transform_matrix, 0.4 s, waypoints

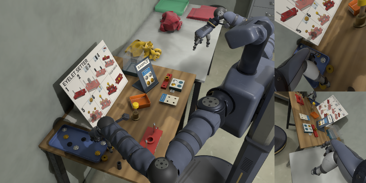R 441 -376 152, 0 0 -100, 43 90 0, 57, tips 15 -3 125, 15 96 125, 6 43 74, -10 40 66, -22 39 59. L 427 478 38, -14 3 -99, -97 22 14, 70, tips 15 13 123, 15 -102 125, 6 -43 74, -10 -40 66, -21 -39 60. Base. Camera -163 919 1004, 49 -56 -67, -75 -66 0
right matrix: -0.900 0.435 0.004 0.441 0.435 0.900 -0.001 -0.376 -0.003 0.001 -1.000 0.152; gripper: 0.057; thumb: 0.015 -0.003 0.125; index: 0.015 0.096 0.125; middle: 0.006 0.043 0.074; ring: -0.010 0.040 0.066; little: -0.022 0.039 0.059
left matrix: -0.223 -0.965 -0.137 0.427 -0.975 0.221 0.029 0.478 0.002 0.140 -0.990 0.038; gripper: 0.070; thumb: 0.015 0.013 0.123; index: 0.015 -0.102 0.125; middle: 0.006 -0.043 0.074; ring: -0.010 -0.040 0.066; little: -0.021 -0.039 0.060
base: 0.000 0.000 0.000

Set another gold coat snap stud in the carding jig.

right matrix: -0.900 0.437 0.005 0.442 0.437 0.900 -0.001 -0.375 -0.005 0.001 -1.000 0.152; gripper: 0.058; index: 0.016 0.096 0.126; ring: -0.010 0.040 0.065; little: -0.021 0.039 0.059
left matrix: -0.222 -0.966 -0.135 0.429 -0.975 0.220 0.029 0.480 0.002 0.138 -0.990 0.028; gripper: 0.071; index: 0.015 -0.106 0.123; little: -0.021 -0.039 0.059
base: 0.000 0.000 -0.001
